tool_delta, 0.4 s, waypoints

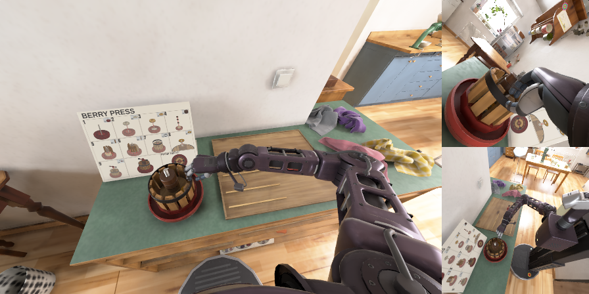R -94 437 262, -52 85 7, -86 -51 -5, 14, tips 13 24 103, 19 50 104, 5 50 104, -8 33 54, -17 33 49. Base. Camera 1383, 0 74 68, 100 0 0

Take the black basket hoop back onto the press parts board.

R500499502500500500499t500502501i500502501m500502501r500500501l500500501 B500500500
